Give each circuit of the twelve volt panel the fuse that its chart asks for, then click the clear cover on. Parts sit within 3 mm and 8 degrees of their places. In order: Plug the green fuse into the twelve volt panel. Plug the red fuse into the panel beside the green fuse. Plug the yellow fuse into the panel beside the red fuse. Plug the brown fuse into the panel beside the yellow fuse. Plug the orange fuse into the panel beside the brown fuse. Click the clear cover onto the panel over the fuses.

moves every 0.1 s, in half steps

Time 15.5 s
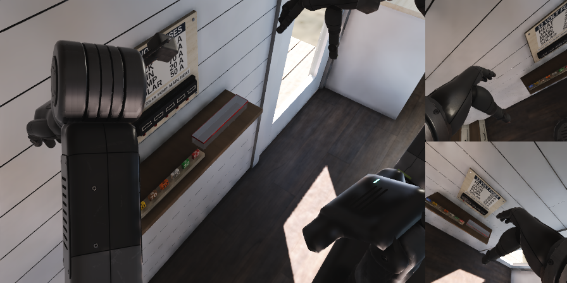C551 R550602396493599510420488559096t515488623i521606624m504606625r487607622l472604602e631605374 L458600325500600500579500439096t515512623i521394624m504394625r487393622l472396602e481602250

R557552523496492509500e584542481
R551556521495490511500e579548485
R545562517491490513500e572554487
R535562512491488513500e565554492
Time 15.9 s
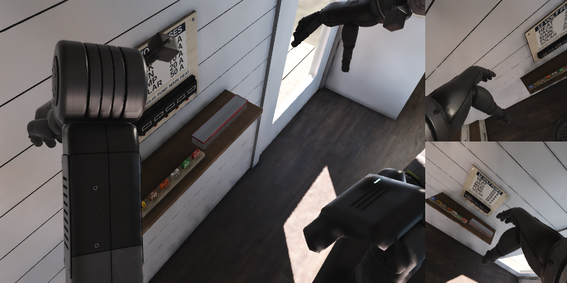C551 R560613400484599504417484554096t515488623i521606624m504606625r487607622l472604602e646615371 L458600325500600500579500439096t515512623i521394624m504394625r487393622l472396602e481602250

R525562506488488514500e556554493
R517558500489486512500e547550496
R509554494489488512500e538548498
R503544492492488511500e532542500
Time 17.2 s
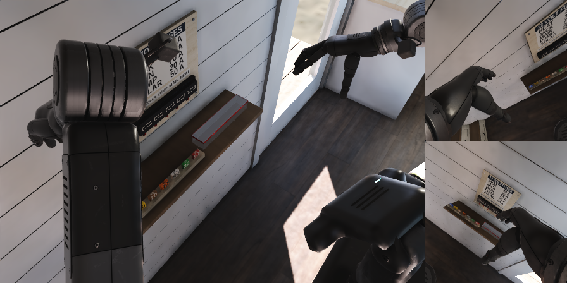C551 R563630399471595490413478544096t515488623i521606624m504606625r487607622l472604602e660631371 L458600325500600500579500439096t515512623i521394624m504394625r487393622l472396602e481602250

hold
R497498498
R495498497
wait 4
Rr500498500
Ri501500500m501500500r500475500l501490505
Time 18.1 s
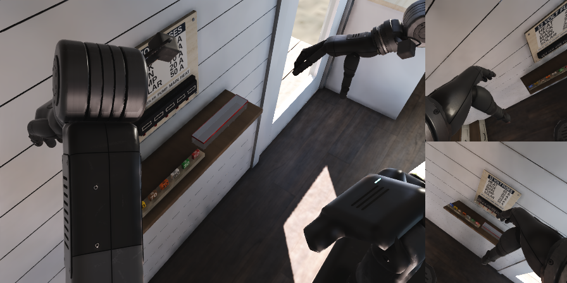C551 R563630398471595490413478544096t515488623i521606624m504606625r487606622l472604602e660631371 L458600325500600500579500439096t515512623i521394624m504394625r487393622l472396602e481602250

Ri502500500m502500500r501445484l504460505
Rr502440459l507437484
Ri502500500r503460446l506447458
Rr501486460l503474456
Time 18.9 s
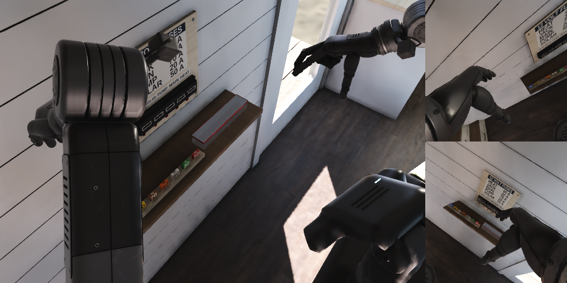C551 R562630398471595490413478544096t515488623i524604625m506606625r490540567l479539561e660631371 L458600325500600500579500439096t515512623i521394624m504394625r487393622l472396602e481602250

R463524501503508492500t500511501i500486501m500488500
R440544502505510489500t500511500i500488500m500488500
R422560504504510491500t500511500i500489500m500488500e462446495
R412572504503508492500t500513500i500489500m500488500e454454514
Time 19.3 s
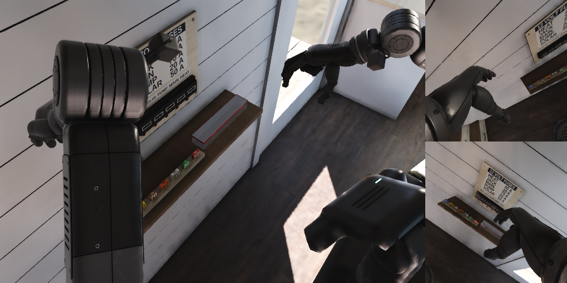C551 R555636399475597494414481548076t515500624i524589626m506593625r490540566l478539560e655623370 L458600325500600500579500439096t515512623i521394624m504394625r487393622l472396602e481602250

R411574506503506492500t500514500i500489500m501488500e444458527 L497500500
R409576507503506492500t500512500i500489500m501488500e432456531
R409576507502506494500t500511500i500488500m500488500e426458536
R409578505503506495500t500510500i500488500m500488500e420470549
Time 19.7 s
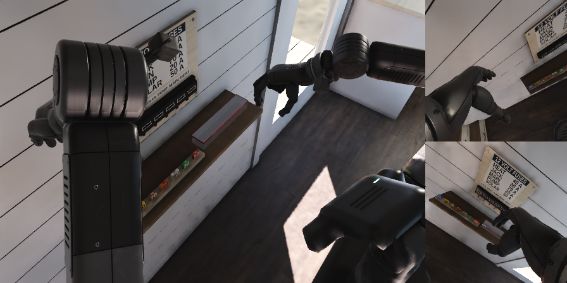C551 R536653401482598496416486552043t515517624i524574626m507576625r490540566l478539560e642614376 L458600325500600500579500439096t515512623i521394624m504394625r487393622l472396602e481602250

R411576506502506497500t500509500i500494500m500488500e414482557
R412578504502506497500t500509500i500495500m500495500e408488558
R413578505502506497500t500503500m500496500e402496556
R413578505503506495500t500504500e397504557
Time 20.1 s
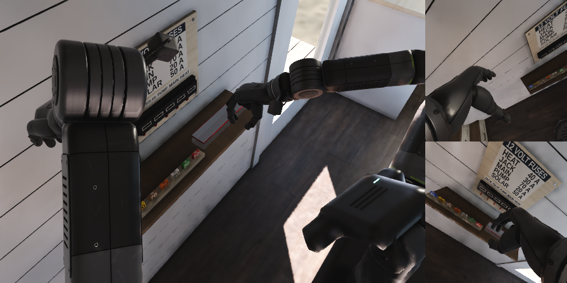C551 R519669402485599498417488555025t515527624i524565626m506567625r490540566l478539560e624611387 L458600325500600500579500439096t515512623i521394624m504394625r487393622l472396602e481602250

R415580506503506495500t500503499i500497499m500496499e394516557
R415582506502506497500t501512497i499494498m500493498r500501498l501501498e394528557
R418584506502506497500t500502499i500499499m500498499r500501500l501500500e392542556
R419582507503506495500t500498501i500502501m500502501r500500501e396554554
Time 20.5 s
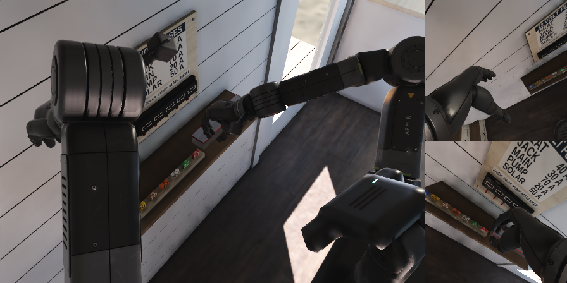C551 R502685403489599500418491557012t516534623i523561624m506561624r490541565l479539559e603616398 L457600325500600500579500439096t515512623i521394624m504394625r487393622l472396602e482602250

R422584507503506495500t499495502l500500501e397566550
R428586506503506495500i500502501e403576544
R433590505503508495500m500501500e409580536
R443584504502506497500e419566521
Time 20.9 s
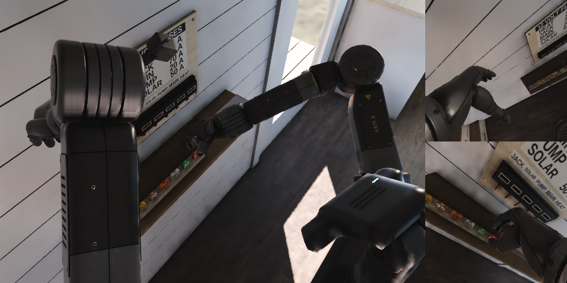C551 R488703404494600502421494560021t515529625i524564626m506565626r490540566l479539560e583630406 L457600325500600500579500439096t515512623i521394624m504394625r487393622l472396602e482602250

R459574503502504497500e434546507
R476556500
R490542498
R498520499
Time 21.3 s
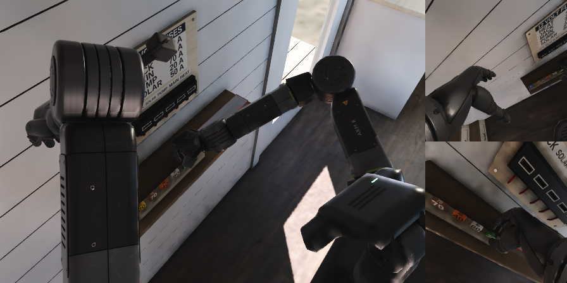C551 R482715405496600503421495562021t515529625i524564626m506565625r490540566l479539560e573637407 L457600325500600500579500439096t515512623i521394624m504394625r487393622l472396602e481602250

R500506500
hold
hold
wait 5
R506496499
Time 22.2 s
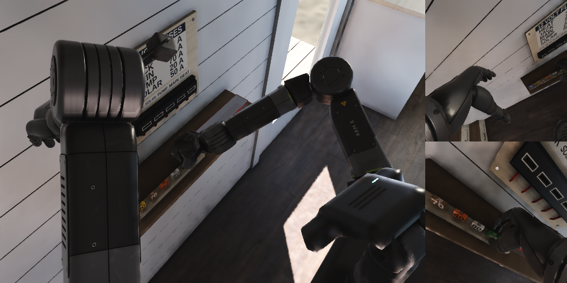C551 R481717405496600503421494562021t515529625i524564626m506565625r490540566l479539560e573637408 L457600325500600500579500439096t515512623i521394624m504394625r487393622l472396602e481602250

hold
hold
hold
R504502498502500501500
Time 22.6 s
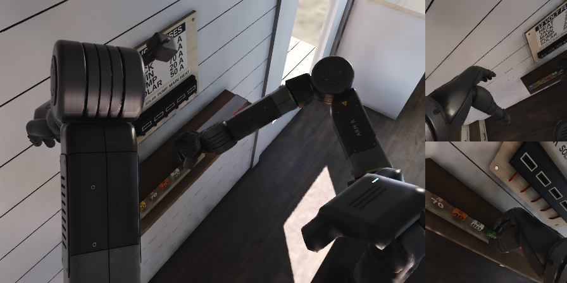C551 R482717405495600503422494562021t515529625i524564626m506565625r490540566l479539560e573637408 L457600325500600500579500439096t515512623i521394624m504394625r487393622l472396602e481602250

R505508496t500504500i500496500m500497500
Rt500506500i500494500m500495500
Rt500506500i500494500m500495500
Rt500506500i500494500m500495500
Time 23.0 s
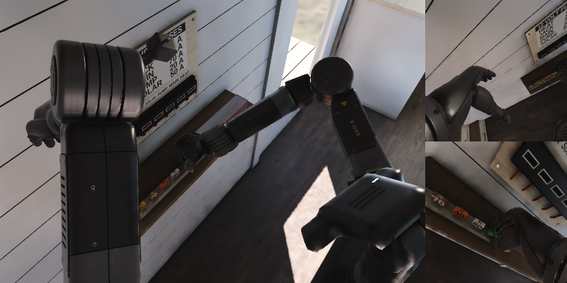C551 R482718405495600504422494562010t515534625i524559626m506560625r490540566l479539560e573638408 L457600325500600500579500439096t515512623i521394624m504394625r487393622l472396602e481602250

Rt500505500i500494500m500495500
Rt500505500m500495500
Rt500500499i500499499m500497500
Rt502519493i498489496m499492496r500500498l500500499
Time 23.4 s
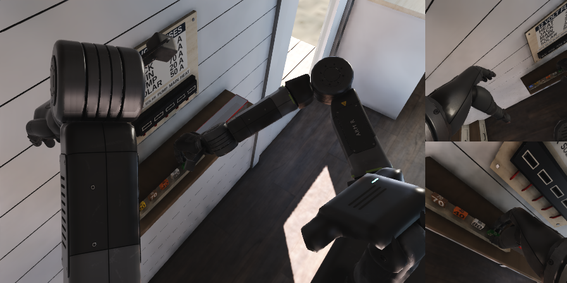C551 R482718405495600504422494562006t515536625i524557627m507557626r490540566l479539560e573638408 L457600325500600500579500439096t515512623i521394624m504394625r487393622l472396602e481602250

Rt504535482i496481491m498484491r500500497l500500497
Rt507546471i494474487m498478486l501500497
R503494500r500500497
R504480498500500503500t507544472r500500497l501501498
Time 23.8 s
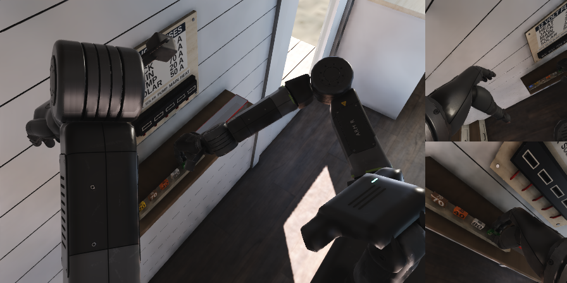C551 R482717405495600504422494562002t515539624i524556626m506556625r490540563l479539557e573638408 L457600325500600500579500439096t515512623i521394624m504394625r487393622l472396602e481602250

R504464498504500505500l501500498
R503454495511500512500t506543473r500500497l500500498
R505456493518500523500r500500497l500500498
R503454492524500532500
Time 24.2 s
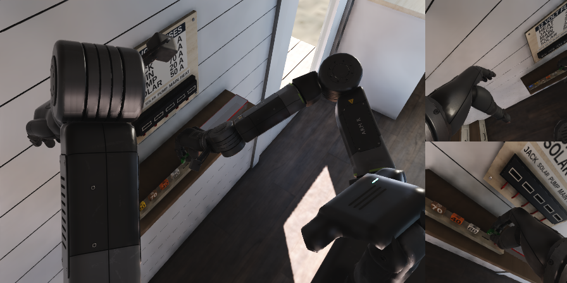C551 R483710404487599511423483561002t515539624i524556626m506556625r490540560l479540554e577635408 L457600325500600500579500439096t515512623i521394624m504394625r487393622l472396602e482602250

R502456490526500533500r500501497l500501498
R499456487526500533500
R498458486526500533500
R496460485526500533500r499501499l500501499
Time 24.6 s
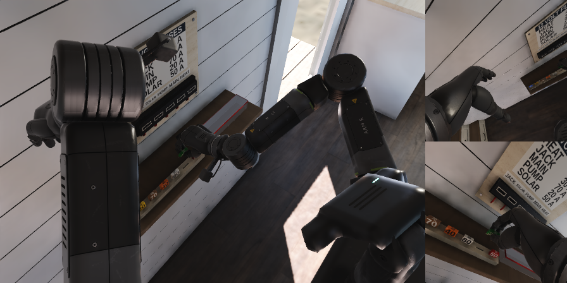C551 R481701403463588529431453555002t515539624i524556626m506556625r490541557l479541552e580637409 L457600325500600500579500439096t515512623i521394624m504394625r487393622l472396602e481602250

R496460485528500534500
R493462485528500534500
R492466487528500534500i494474486r500501499l500501499
R489468488526500533500
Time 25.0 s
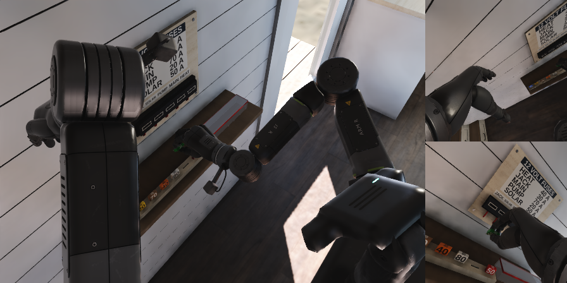C551 R479693401445571544444429544002t515539624i524556626m506556625r490542556l478542551e578640410 L457600325500600500579500439096t515512623i521394624m504394625r487393622l472396602e481602250

R489470488526500533500
R488472489526500533500
R485474490528500534500
R485478494526500533500e464542502
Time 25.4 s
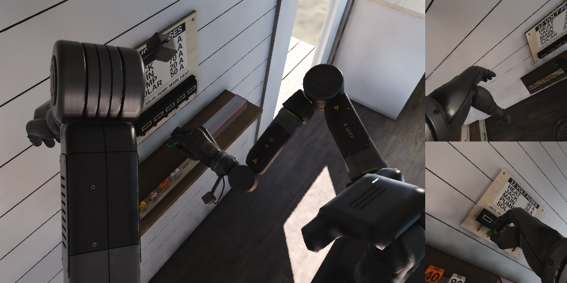C551 R476687400431548554462412530002t515539624i524556626m506556625r490542556l478542551e571645410 L457600325500600500579500439096t515512623i521394624m504394625r487393622l472396602e481602250

R487482498522500528500e476542503
R493488503513500516500e490530503
hold
hold
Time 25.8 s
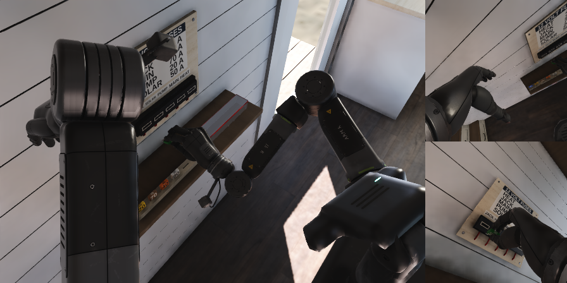C551 R474685400427537558471407523002t515539624i524556626m506556625r490542556l478542551e568650410 L457600325500600500579500439096t515512623i521394624m504394625r487393622l472396602e481601249

R501498498502500501500
R501498498
hold
hold
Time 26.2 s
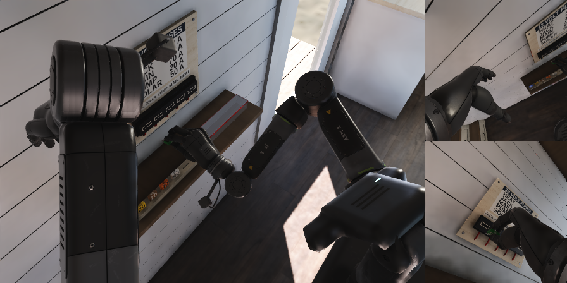C551 R474685400427536558472407522002t515539624i524556626m506556625r490542556l478542551e568650410 L457600325500600500579500439096t515512623i521394624m504394625r487393622l472396602e481601249

R523494499502494501500
R545490502505488503500
R570482515507484505500
R585478528507484505500
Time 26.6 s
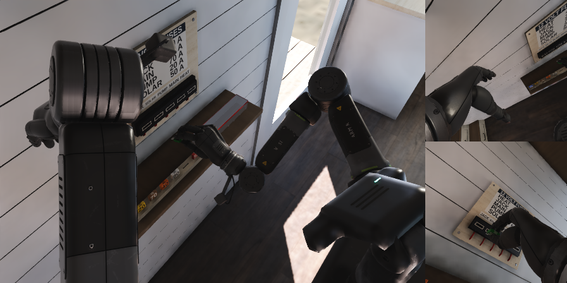C551 R483683402422533553472405517002t515539624i524556626m506556625r490542556l478542551e577649413 L457600325500600500579500439096t515512623i521394624m504394625r487393622l472396602e481601249

R595472539508486503500t505542473r500501500e633478513
R597472546508486503500e644476501
R596470548507486505500e658494491
R595468549507486505500
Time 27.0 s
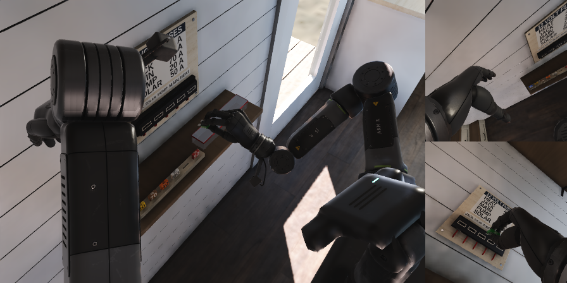C551 R502677411416528547473404510002t515539624i524556626m506556625r490543556l478542551e605646414 L457600325500600500579500439096t515512623i521394624m504394625r487393622l472396602e481602250

R589470548507486505500
R579474543508486503500
R562482534508486503500
R541488521506486502500
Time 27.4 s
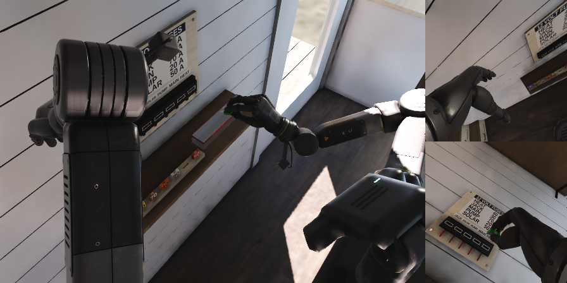C551 R515673418412524541475403503002t515539624i524556626m506556625r490543556l478542551e637662407 L458600325500600500579500439096t515512623i521394624m504394625r487393622l472396602e481602250

R519494511503490502500
R505496503502496501500
hold
hold
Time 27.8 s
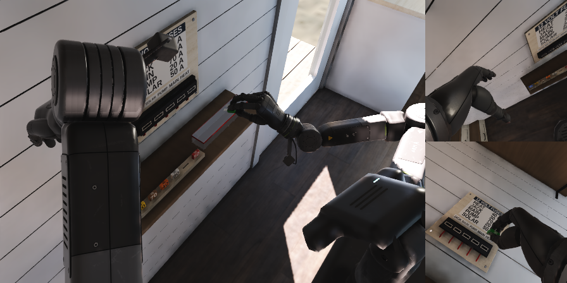C551 R517673419410523538476403501002t515539624i524556626m506556625r490543556l478542551e643672403 L457600325500600500579500439096t515512623i521394624m504394625r487393622l472396602e481602250

hold
hold
hold
hold
Rt505542475m498478486
